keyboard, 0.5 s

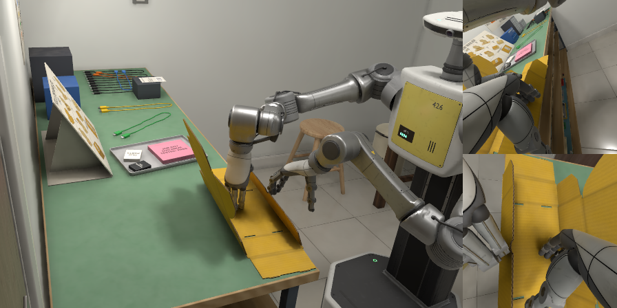R 85 663 1105, 16 82 56, -24 58 -78, 85, tips 11 1 134, 22 102 136, 6 104 135, -11 101 131. L 227 653 1063, 0 100 1, 77 1 -64, 104, tips 9 10 133, 25 -112 135, 6 -113 135, -10 -115 131. Base. Camera 1510, 3 44 90, 100 -7 0

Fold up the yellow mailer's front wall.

R> d2 f13 w8 k15 j5 z9 index 3 -1 0 middle 0 -3 0 L> a9 f6 s4 q2 ring -1 3 1 B 0 0 -0.1
